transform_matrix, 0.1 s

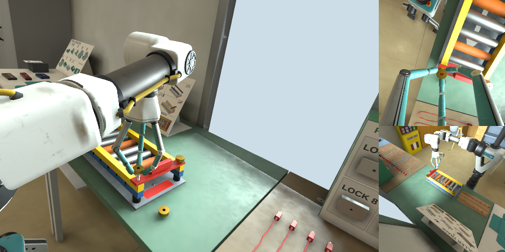R 424 -393 115, 0 0 -100, 100 -1 0, 24, tips 0 -18 199, 16 9 199, -16 9 199. Base. Camera 195 -814 453, 62 68 -38, 77 -61 16
matrix: 0.011 1.000 0.003 0.424 1.000 -0.011 0.002 -0.393 0.002 0.003 -1.000 0.115; gripper: 0.024; thumb: 0.000 -0.018 0.199; index: 0.016 0.009 0.199; middle: -0.016 0.009 0.199
base: 0.000 0.000 0.000

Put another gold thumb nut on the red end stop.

matrix: 0.012 1.000 0.003 0.424 1.000 -0.012 0.002 -0.393 0.002 0.003 -1.000 0.115; gripper: 0.009; thumb: 0.000 -0.008 0.196; index: 0.005 0.001 0.194; middle: -0.004 -0.001 0.194
